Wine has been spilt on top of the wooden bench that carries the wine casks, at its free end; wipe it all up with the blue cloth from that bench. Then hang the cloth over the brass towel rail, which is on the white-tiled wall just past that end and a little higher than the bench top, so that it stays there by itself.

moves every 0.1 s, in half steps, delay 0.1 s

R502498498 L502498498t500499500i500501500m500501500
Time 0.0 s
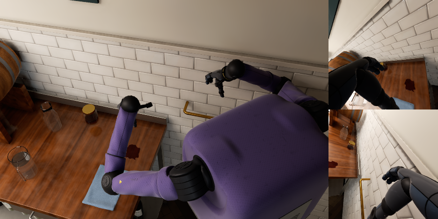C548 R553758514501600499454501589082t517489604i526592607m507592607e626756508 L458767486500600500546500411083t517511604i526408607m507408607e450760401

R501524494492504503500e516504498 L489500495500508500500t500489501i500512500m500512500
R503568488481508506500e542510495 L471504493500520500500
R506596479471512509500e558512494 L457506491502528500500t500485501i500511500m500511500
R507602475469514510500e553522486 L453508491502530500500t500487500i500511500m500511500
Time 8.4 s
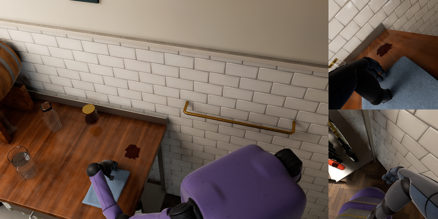C548 R565911479473575440487559579082t517489604i526592607m507592607e654875468 L420874481500600500470500405029t517482606i526438606m507438606e445846397

hold
L502500498t500495500i500504500m500504500
L502496498
Lt500495500i500505500m500505500
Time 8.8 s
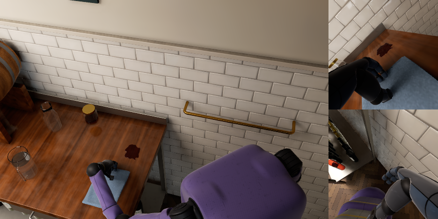C548 R565911479473575440487560579082t517489604i526592607m507592607e654875468 L420874481500600500470500405026t517481606i526439606m507439606e445846397

L502498498t500496500i500504500m500504500
Lt500496500i500504500m500504500
L502500498t500496500i500504500m500504500
Lt500496500i500504500m500504500
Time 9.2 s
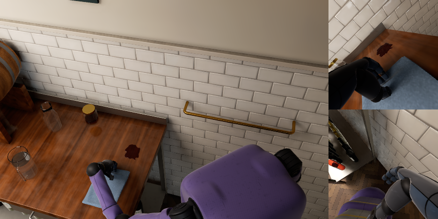C548 R565911479473575440487559579082t517489604i526592607m507592607e654875468 L420874481500600500470500404016t517476606i526444606m507444606e445846398

Lt500496500i500504500m500504500
Lt500495500i500504500m500504500
Lt500495500i500504500m500504500
Lt500494499i500505500m500505500
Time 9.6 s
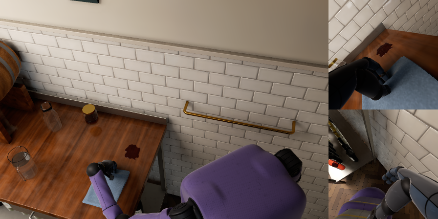C548 R565911479473575440487559579082t517489604i526592607m507592607e654875468 L420874481500600500470500404008t517472606i526449606m507449606e445846397

Lt500494499
Lt500494499i500505500m500505500
Lt500495500i500505500m500505500
Li500505500m500505500
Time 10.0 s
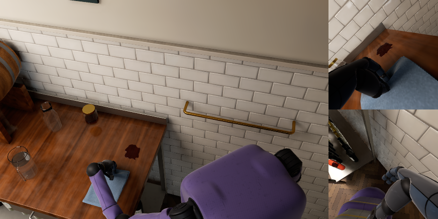C548 R565911479473575440487560579082t517489604i526592607m507592607e654875468 L420874481500600500470500404000t517468606i526453607m507453607e445846398

Lt500494500i500506500m500506500
Lt501492498i500505498m500503499
Lt502481493i500512494m500507497
Lt503471487i500518489m500511494
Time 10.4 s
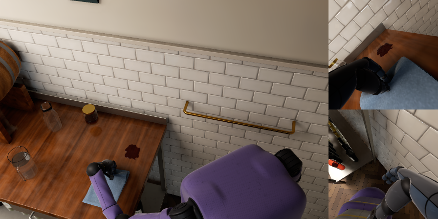C548 R565911479473575440487560579082t517489604i526592607m507592607e654875468 L420873481500600500470500404000t517468607i526455608m507455608e445846398

Lt504469485i500520488m500512494
hold
hold
hold
